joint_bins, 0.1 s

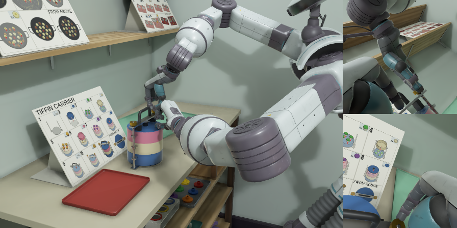R joints 139 24 -117 112 71 -84 122, 704 -21 198, 0 3 -100, 83 -55 -1, 10, tips 20 36 153, 23 78 154, 9 55 81. L joints 92 65 -92 126 -60 -25 120, 664 78 180, 66 -51 -55, -32 48 -82, 3, tips 21 -41 153, 24 -75 155, 9 -54 93. Torso joints 456. Base. Camera 280 1416 635, 23 -93 -29, -97 -24 1

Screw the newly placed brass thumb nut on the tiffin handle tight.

126 125 130 123 136 121 141 0 127 122 130 128 133 129 127 128 129 128 128 128 128 129 128 127 41 128 128 128 128 128 128 128 128 128 128 128 128 128
